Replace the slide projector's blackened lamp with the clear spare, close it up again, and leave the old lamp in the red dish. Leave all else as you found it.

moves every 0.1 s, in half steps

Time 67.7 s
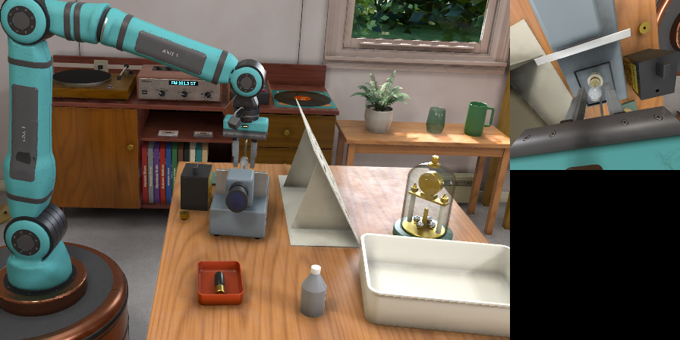C522 R502648617500600500401500512032

R498476499
R498460499
R494448500
R476452501500498500500
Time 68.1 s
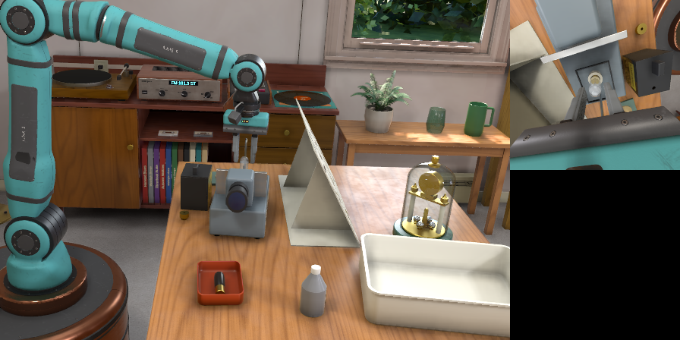C522 R502644617500600500401500512032

R453462504
R419478507500496500500
R392492509500494500500
R373506512500492500500
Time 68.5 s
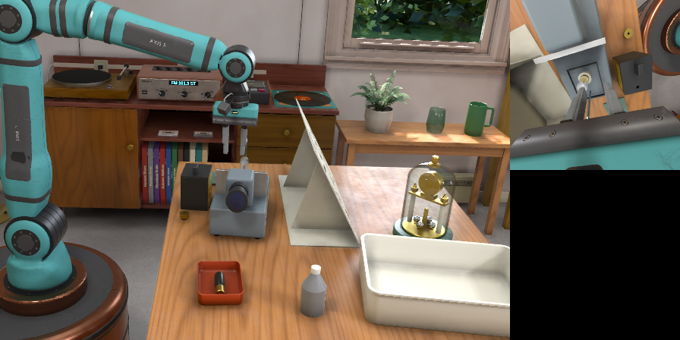C522 R493640617500600500401500510032

R367516511500492500500
R379526510
R399532507500496500500
R432534506
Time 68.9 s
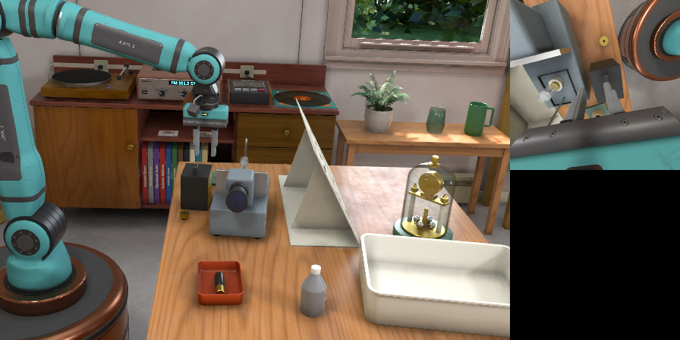C522 R475643619500600500400500507032

R462532503500498500500
R482522501
hold
hold
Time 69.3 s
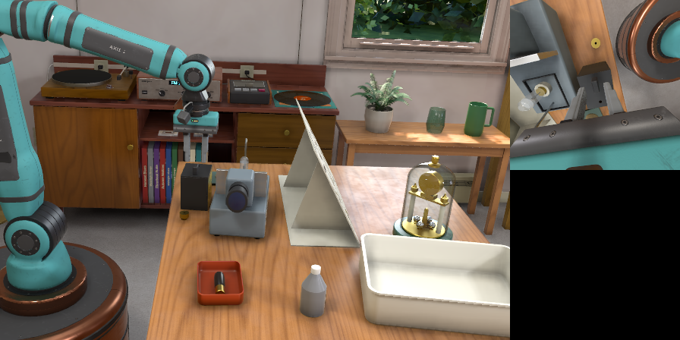C522 R471647619500600500400500506032

hold
hold
R497508501
R497518501
R497532501
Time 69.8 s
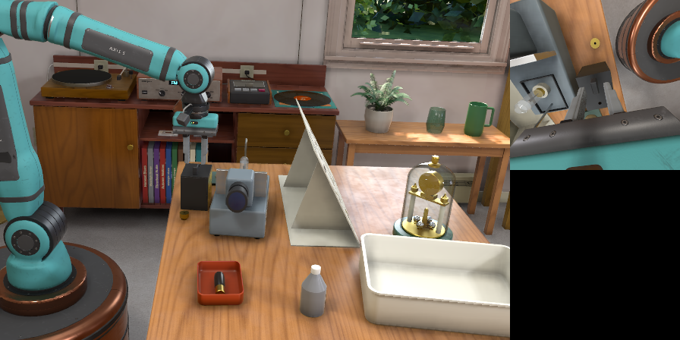C522 R470649619500600500400500506032

R500538500
R500536500
R498530499
R497518501
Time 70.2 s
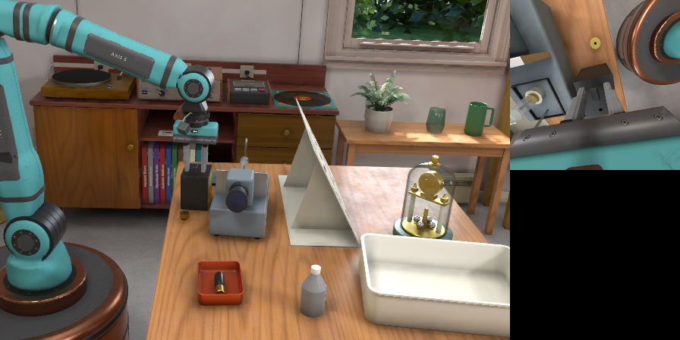C522 R470654619500600500400500506032

hold
hold
R498500499500500500468
hold
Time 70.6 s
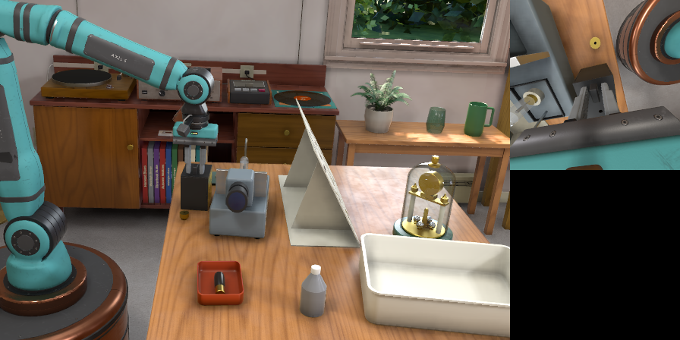C522 R470655620500600500400500506024

hold
hold
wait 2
R498486499
R498468499
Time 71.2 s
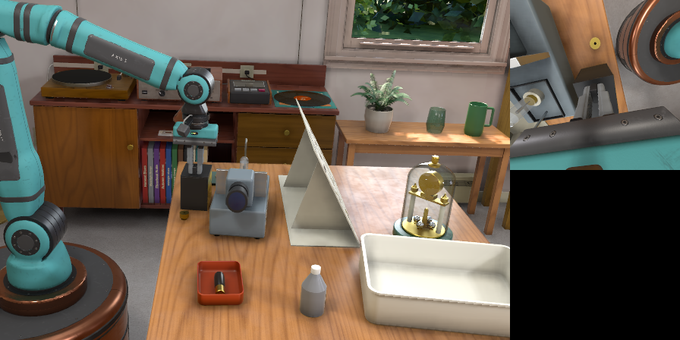C522 R470655619500600500400500506012

R500434500
R500402500
R504372500
R510352498
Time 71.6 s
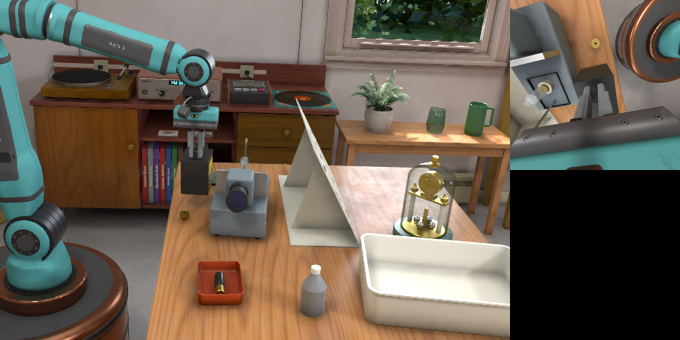C522 R471641619500600500400500506012

R519344497
R528342496
R544348495
R560358491
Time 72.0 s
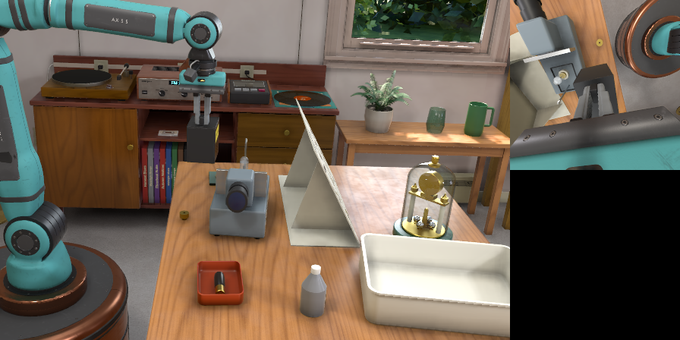C522 R475618619500600500400500506012

R583382487
R605410483500502500500
R618440483
R621466481
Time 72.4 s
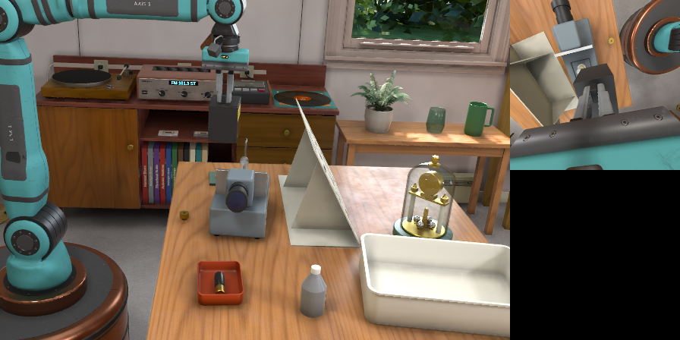C522 R491604616500600500400500506012

R599488486
R569502490
R537506494
R514504497
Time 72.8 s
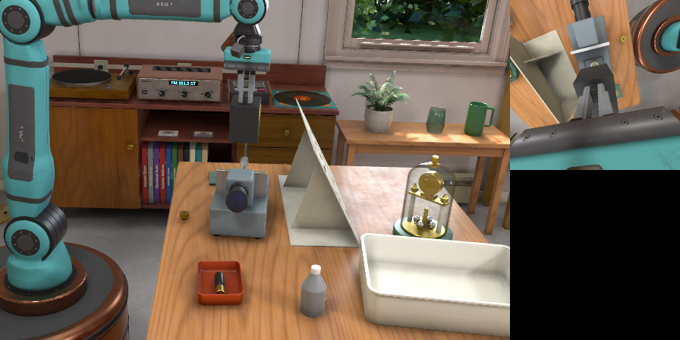C522 R502604615500600500400500507012

hold
hold
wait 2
R498508499
R498520499
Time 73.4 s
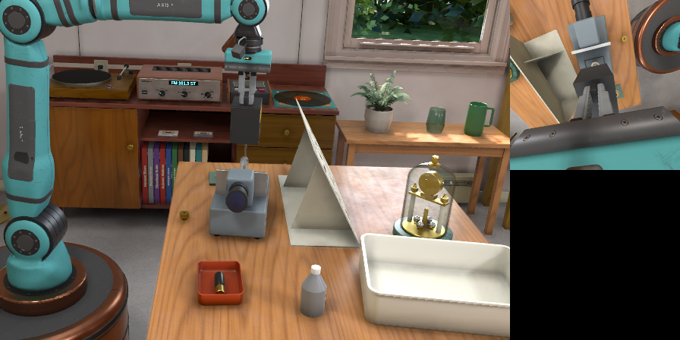C522 R502605614500600500400500506012

R498542499
R498562499
R498578499
R497588501
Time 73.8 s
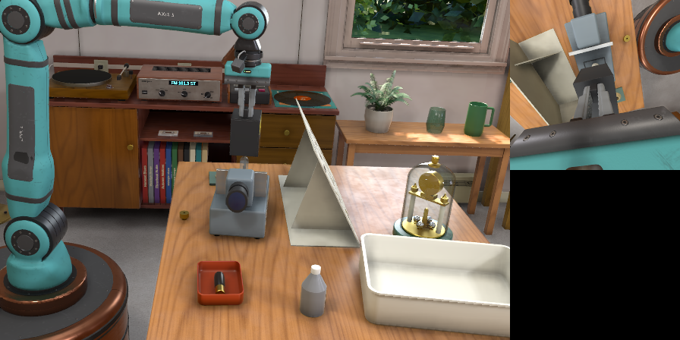C522 R502615614500600500400500507012

R497586501
R497580501
R498562499
R498544499
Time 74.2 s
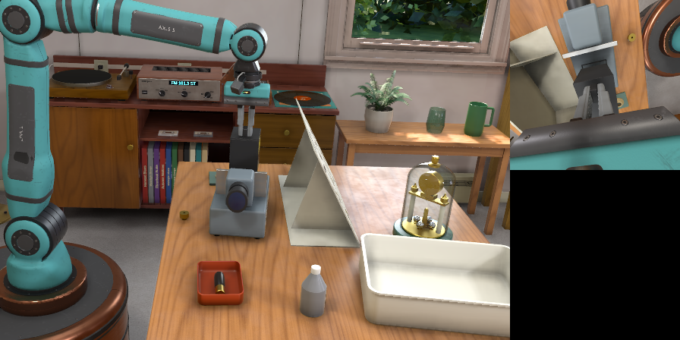C522 R502627614500600500400500507012

R498524499
hold
hold
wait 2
R496502500
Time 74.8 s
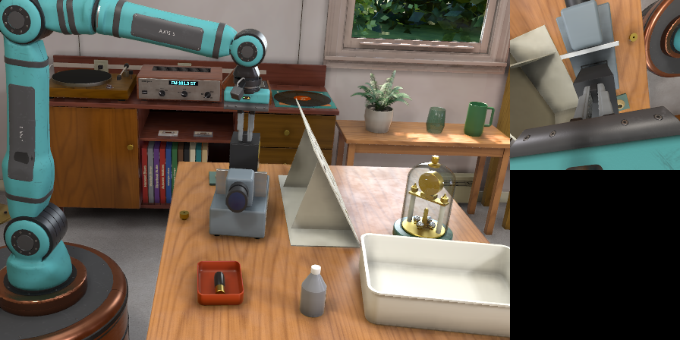C522 R502629614500600500400500506012

R496506500
R496512500
R497514501
R498516499
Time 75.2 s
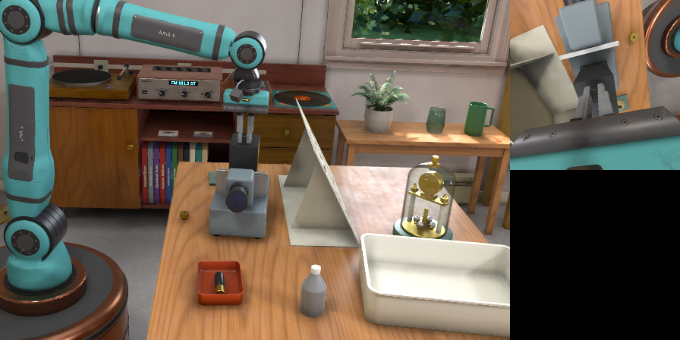C522 R502631615500600500400500507012

R498516499
R498514499
R498512499
hold
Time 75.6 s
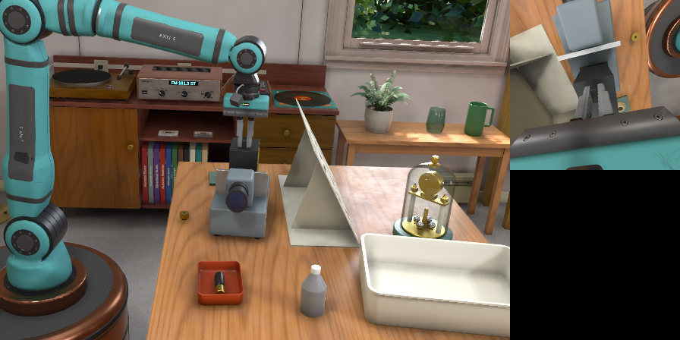C522 R502633614500600500400500507012

R497504501
hold
hold
hold
R498500499
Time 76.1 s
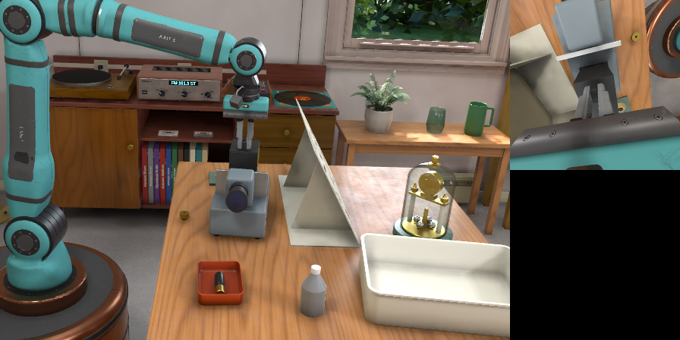C522 R502634615500600500400500507012

R498504499
hold
R498504499500502500519
hold
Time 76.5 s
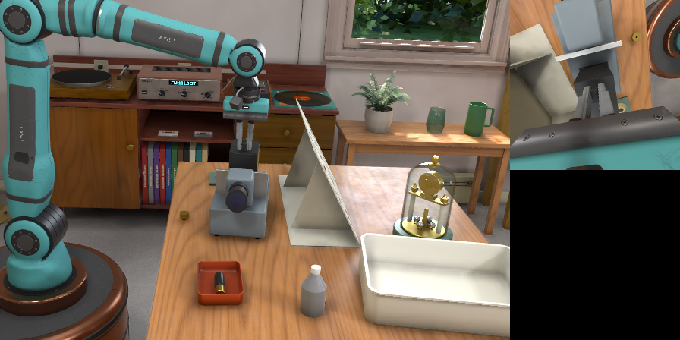C522 R502635615500600500400500507014

hold
hold
R498496499
R498484499
R498470499500498500500
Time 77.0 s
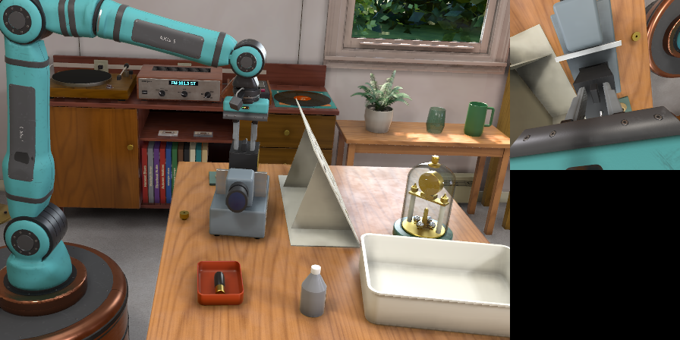C522 R502635614500600500400500507031

R492452499500496500500
R481440494500488500512
R451446483500472500500
R418462472500452500500
